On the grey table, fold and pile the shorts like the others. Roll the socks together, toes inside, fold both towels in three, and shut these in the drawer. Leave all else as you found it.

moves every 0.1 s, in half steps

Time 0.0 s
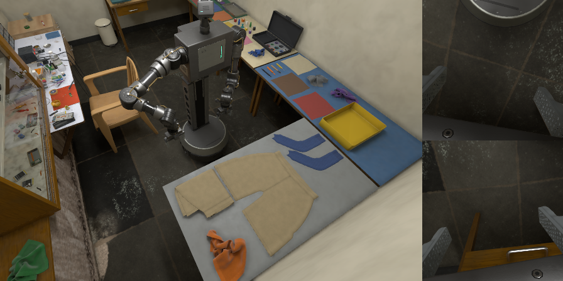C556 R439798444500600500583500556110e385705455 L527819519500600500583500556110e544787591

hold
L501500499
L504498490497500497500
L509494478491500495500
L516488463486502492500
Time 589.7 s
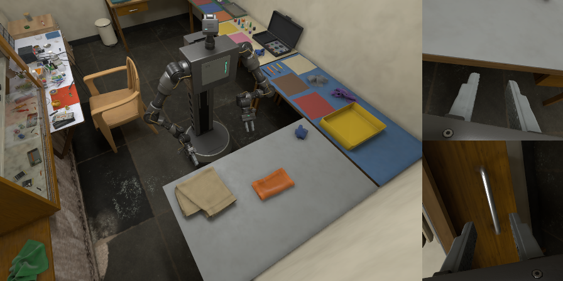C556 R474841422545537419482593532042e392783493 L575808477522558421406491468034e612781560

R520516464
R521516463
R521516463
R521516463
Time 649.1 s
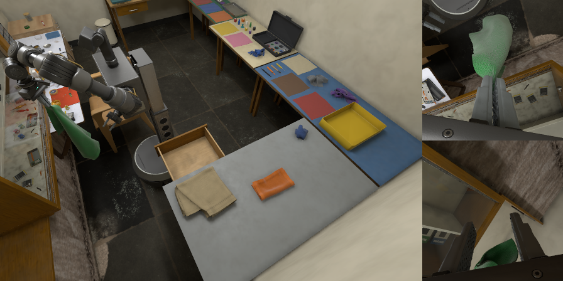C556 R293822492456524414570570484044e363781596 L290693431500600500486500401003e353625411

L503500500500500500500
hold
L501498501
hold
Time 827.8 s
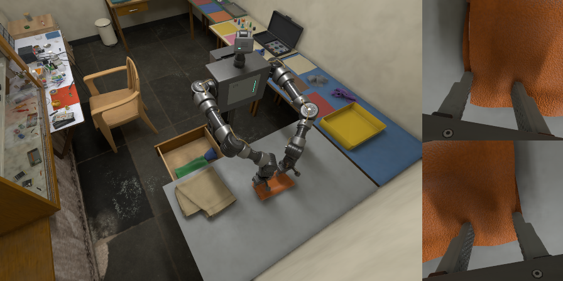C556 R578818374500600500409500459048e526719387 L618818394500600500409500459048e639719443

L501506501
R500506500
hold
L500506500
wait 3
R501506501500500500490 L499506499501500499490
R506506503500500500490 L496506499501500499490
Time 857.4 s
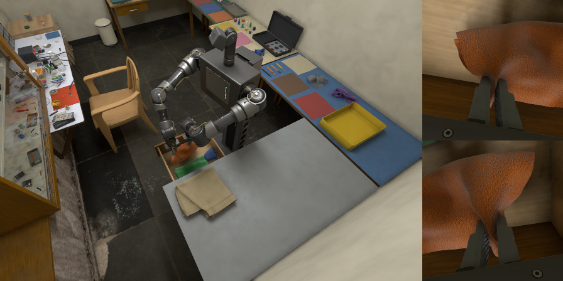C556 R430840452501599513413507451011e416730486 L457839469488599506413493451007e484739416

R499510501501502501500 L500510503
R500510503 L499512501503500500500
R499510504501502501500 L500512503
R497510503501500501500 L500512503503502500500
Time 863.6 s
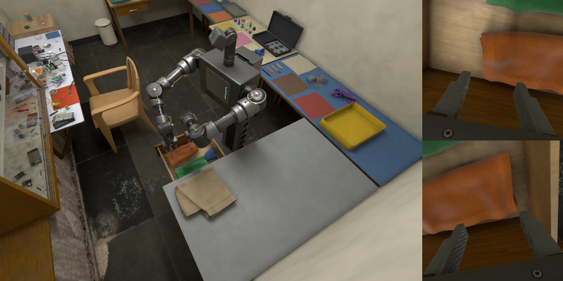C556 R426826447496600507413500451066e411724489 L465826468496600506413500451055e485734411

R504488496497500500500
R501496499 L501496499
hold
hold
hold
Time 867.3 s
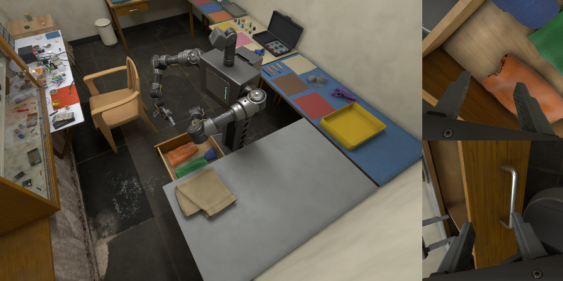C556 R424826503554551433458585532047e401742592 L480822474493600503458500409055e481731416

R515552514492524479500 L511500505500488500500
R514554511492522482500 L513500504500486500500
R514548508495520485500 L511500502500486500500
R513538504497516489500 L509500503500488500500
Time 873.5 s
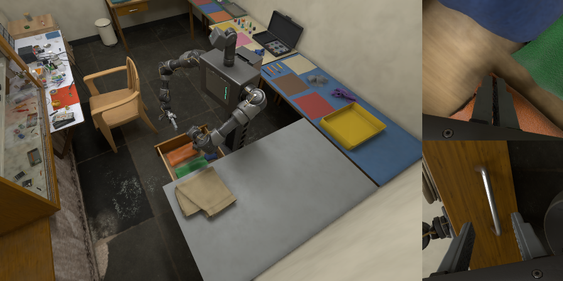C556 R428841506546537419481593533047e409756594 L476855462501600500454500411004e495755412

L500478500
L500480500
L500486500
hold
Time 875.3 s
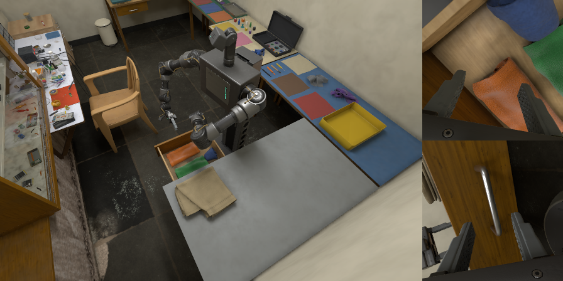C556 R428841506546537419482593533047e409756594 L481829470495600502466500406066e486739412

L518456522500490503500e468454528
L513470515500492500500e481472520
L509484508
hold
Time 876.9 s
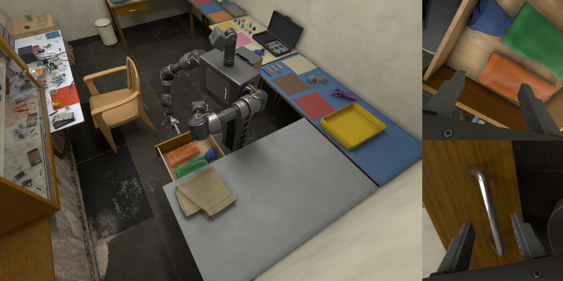C556 R434846495546537419482593532047e411763586 L485796459498600502436500423066e485703402

R511508483 L522456419497528497500
R509506484 L523460417499528499500
R508506486 L523464417499528499500
R507506487 L523466420499528499500e573446437
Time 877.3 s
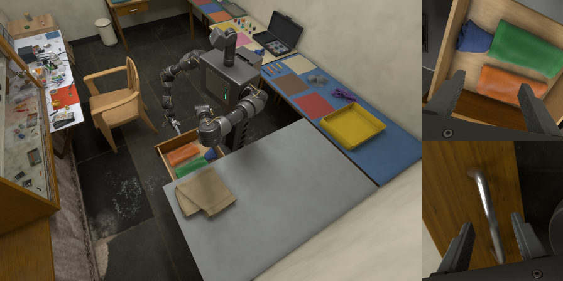C556 R436847492546537419481593533047e411765584 L489788442499600501422500437066e498694387

R507506487 L522468424499528499500e572436450
R507504490 L519468427499530499500e575446452
R507504490 L519468427499534499500
R507504490 L520470426500534500500
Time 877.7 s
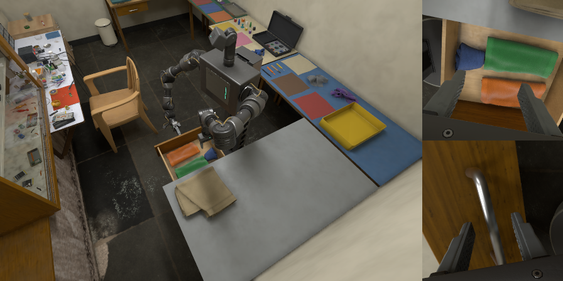C556 R437848489546537419482593532047e412766582 L494780426500600500409500458066e514684377

R505504489 L522474427500534500500
R505504491 L522476427500534500500
R504504493 L520476429499534499500
R503504494 L519478430499532499500
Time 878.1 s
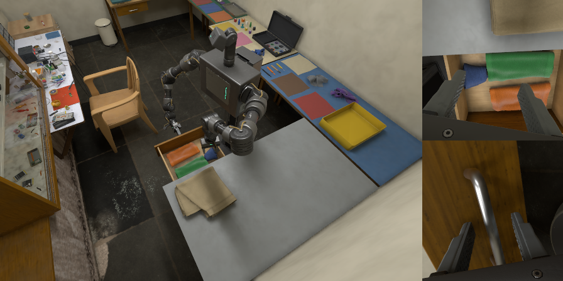C556 R439849487546537419481593533047e412768581 L499775411500600500402500481066e532681369

L517484441500528500500
R501500496 L513490457500520500500
L506494476500512500500
hold
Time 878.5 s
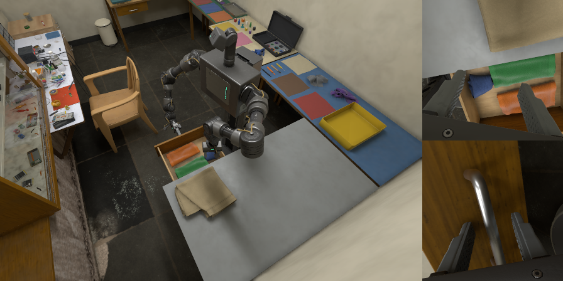C556 R439849487546538419481593533047e413768580 L501773403500600501400500493066e542681366

hold
hold
hold
R501500501500500500460
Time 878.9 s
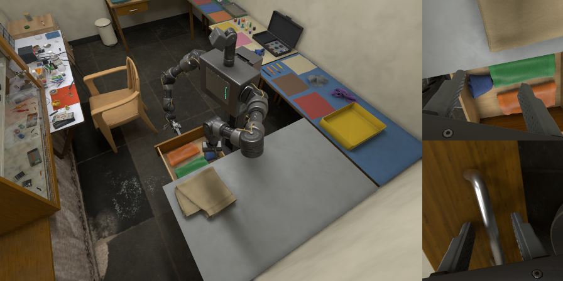C556 R439849487546537419481593533047e413768580 L501773403500600501400500493066e542681366

R501500501500500500460
R500500500500500500460
R500500500500500500467
hold
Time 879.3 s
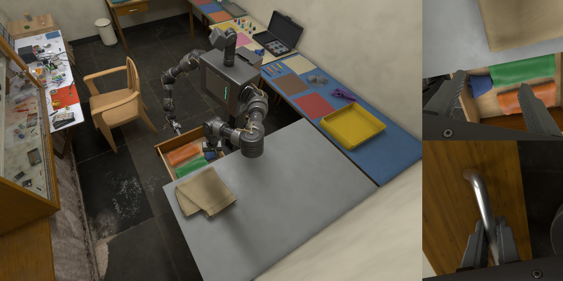C556 R439849487546538419481593533012e413768580 L501773403500600501400500493066e542681366

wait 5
R503500497
R505500491
R509500484
R516500471
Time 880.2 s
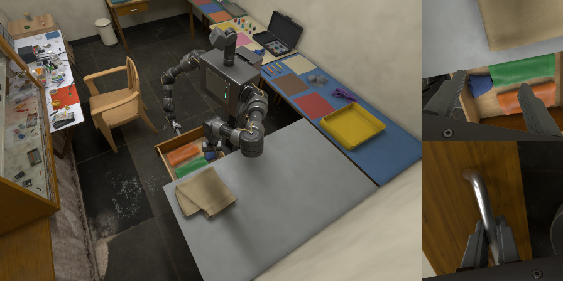C556 R439849487546538419481593533012e413768580 L501773404500600500400500493066e542681366

R524500457
R531500444
R535500437
R539500429 L503502497
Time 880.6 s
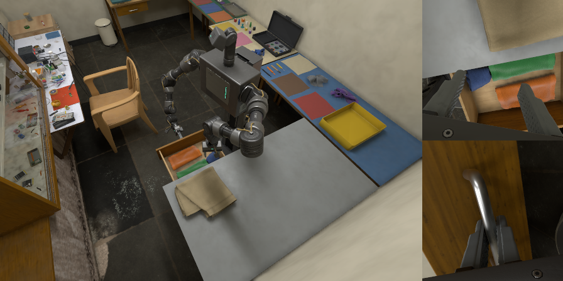C556 R444849478546538419481593533012e414771576 L501773404500600500400500493066e542681366

R540500428 L501500499
R543500425
R543500422
R544500421
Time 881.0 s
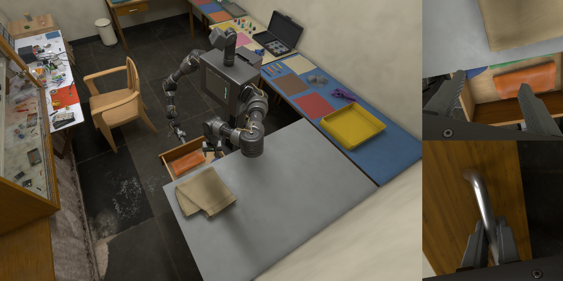C556 R450849467546538419481593533012e416775567 L501773404500600500400500493066e542681366

R543500422
R544500424
R544500424
R544500424
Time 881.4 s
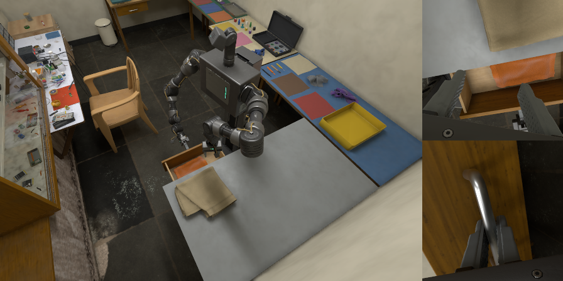C556 R458849452546538419481593533012e420780557 L501773404500600500400500493066e542681366

R544500424
R544500424
R544500424
R544500424
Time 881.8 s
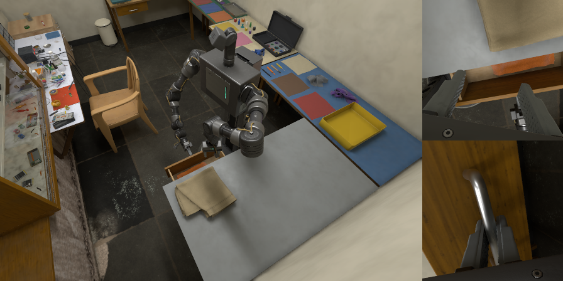C556 R464849441546538419481593533012e424783546 L501773404500600500400500493066e542681366

R546500422
R547500424
R546500425
R543500428
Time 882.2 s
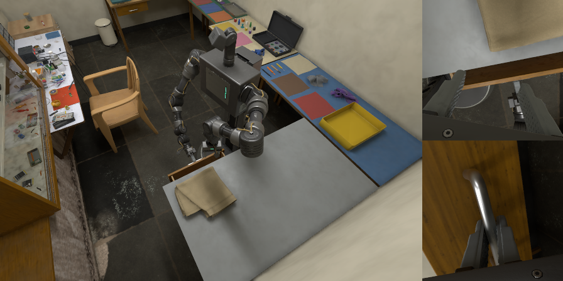C556 R473849426546537420482593533012e431785534 L501773404500600500400500493066e542681366

R542500432
R540500434500502500500
R538500439
R535500445
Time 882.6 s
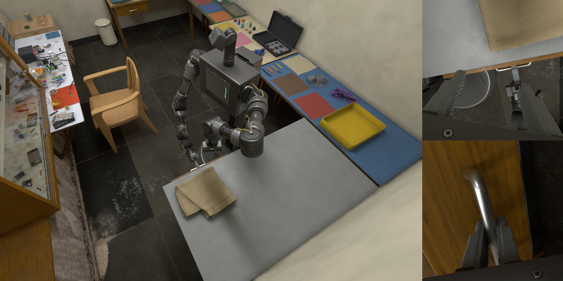C556 R479849415546537419482593533012e437785523 L501773404500600500400500493066e542681366

R531500455
R529500461
R524500468
R520500475
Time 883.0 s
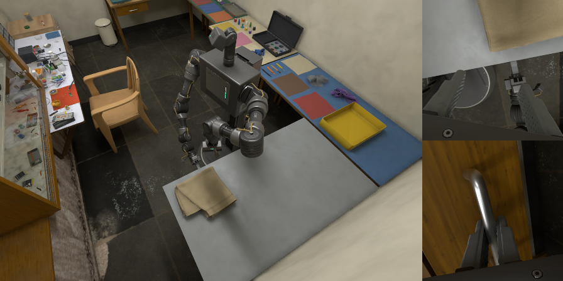C556 R482849409546538419482593533012e442785516 L501773404500600500400500493066e542681366

R516500483
hold
R512500490
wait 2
R514500488 Le497492503
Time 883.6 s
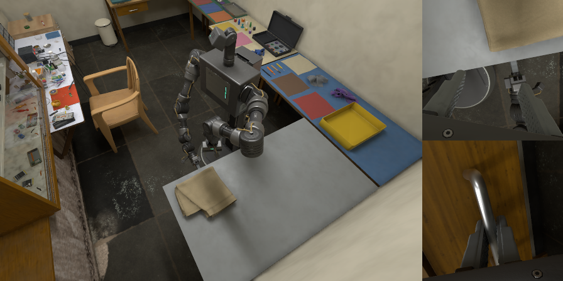C556 R482849408546538419482593533012e443785515 L501773404500600501400500493066e542681366

R514500485
R516500483
R516500483 L501502499
R516500483
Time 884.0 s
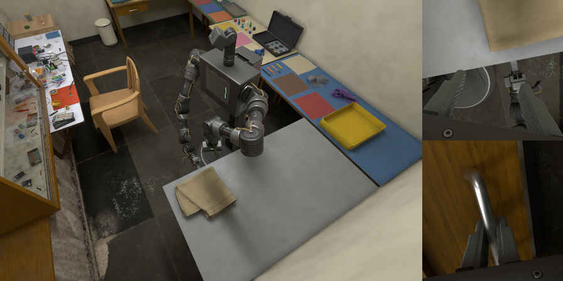C556 R483849407546537419482593533012e444784514 L501773404500600500400500493066e542680366

R516500483
R516500483
R516500483
R516500483
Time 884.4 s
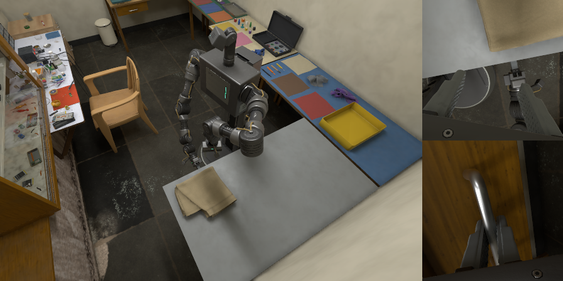C556 R484849405546537419482593533012e446784512 L501773404500600500400500493066e542680366

R516500483
R516500483
R516500483
R516500483
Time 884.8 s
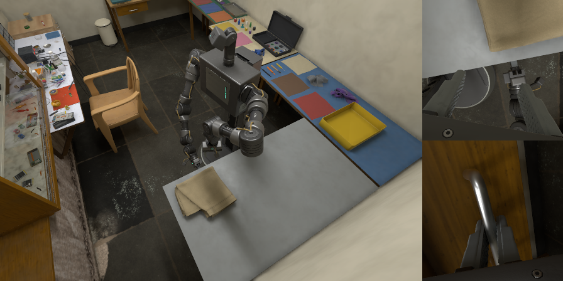C556 R485849404545537419482593533012e447784510 L501773404500600500400500493066e542680366

R516500483
R516500483
R516500483
R516500483
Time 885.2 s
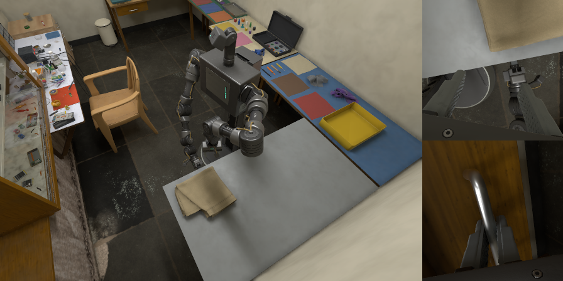C556 R486849402546537419482593533012e449783508 L501773404500600500400500493066e542680366

R518500484
R519500480
R521500478
R501502499500500500500
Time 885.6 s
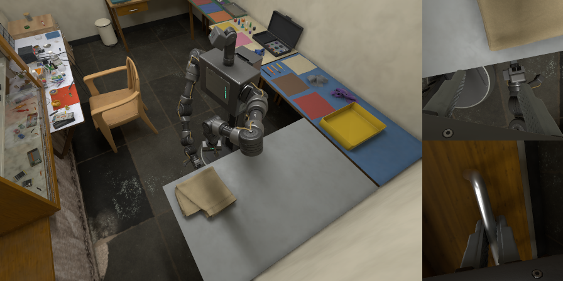C556 R486849402545538419482593533012e450783507 L501773404500600500400500493066e542680366

hold
hold
R503502497
R503502497
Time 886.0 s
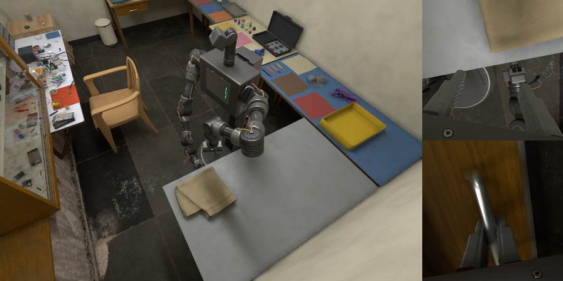C556 R486849402545538419482593533012e449783508 L501773403500600501400500493066e542680366

L499500499
R501500499
hold
hold
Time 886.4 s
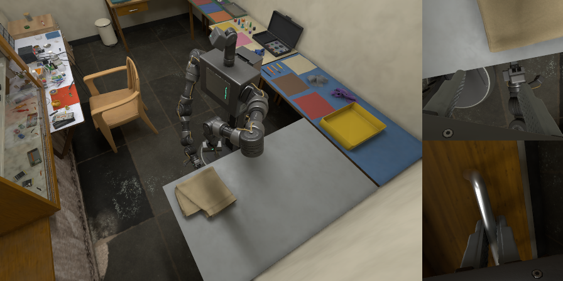C556 R486849402545538419482593533012e449783508 L501773403500600501400500493066e542680366

hold
R500500500
hold
hold
hold
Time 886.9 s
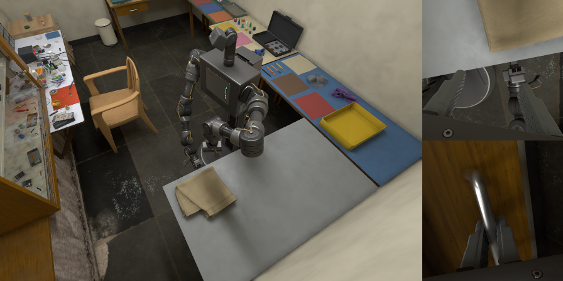C556 R486849402545538419482593533012e449783508 L501773403500600501400500493066e542680366

R500500500500500500540
R500500500500500500540
R500500500500500500540
R500500500500500500530
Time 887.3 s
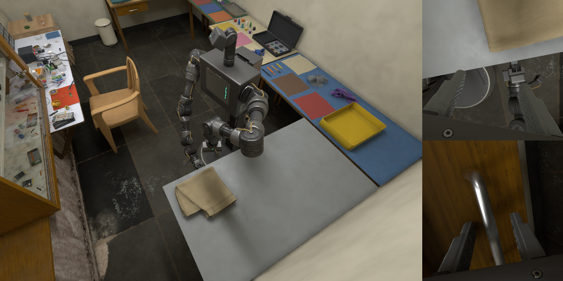C556 R486849402545538419482593533044e449783508 L501773403500600501400500493066e542680366

hold
hold
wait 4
R495496511
R487490523
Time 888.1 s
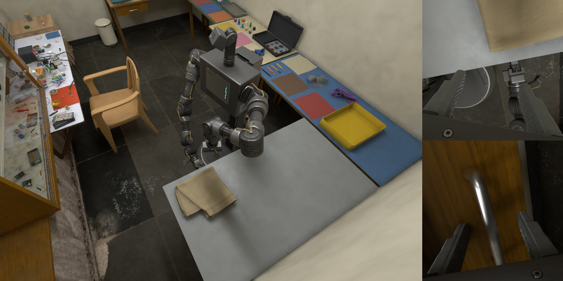C556 R486849402545538419482593533060e448783509 L501773403500600501400500493066e542680366

R477482542
R472476553
R469472559
R471470558
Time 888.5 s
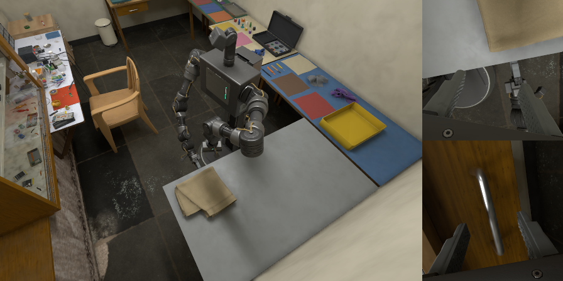C556 R481846410545538419481593533060e438784521 L501773403500600501400500493066e542680366

R469468556
R468466558
R468466558
R471466558
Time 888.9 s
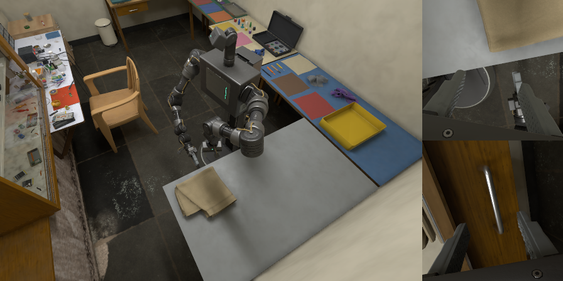C556 R474838423545538419481593533060e428783534 L501773403500600501400500493066e542680366

R472466556
R472466553
R476470543
R483476533
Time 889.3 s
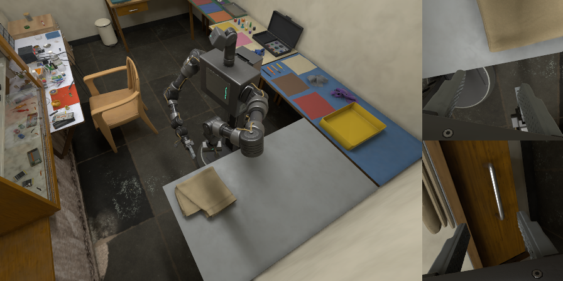C556 R468831434545538419482593533060e420780546 L501773403500600501400500493066e542680366

R491486516
hold
R500500500
hold
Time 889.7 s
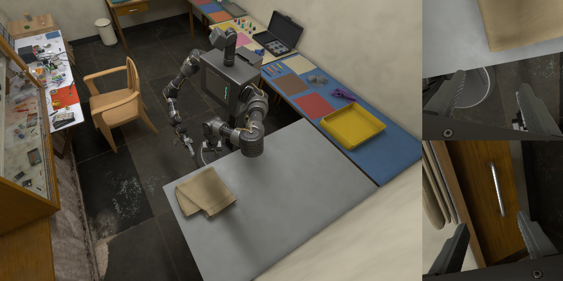C556 R467830436545538419482593533060e419779548 L501773403500600501400500493066e542680366

hold
R500500500
hold
hold
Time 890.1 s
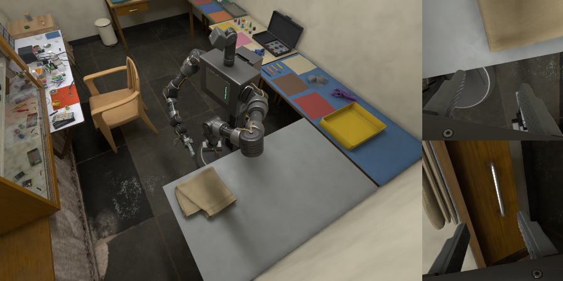C556 R467830436545538419482593533060e419779548 L501773403500600501400500493066e542680366

hold
hold
hold
hold
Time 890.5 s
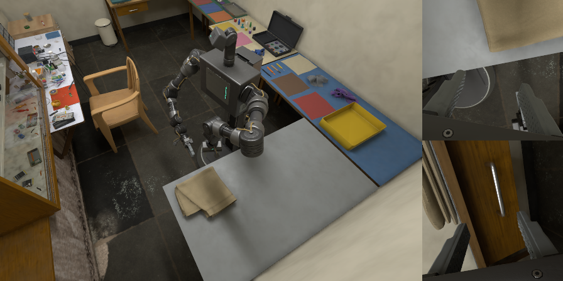C556 R467830436545538419482593533060e419779548 L501773403500600501400500493066e542680366

done
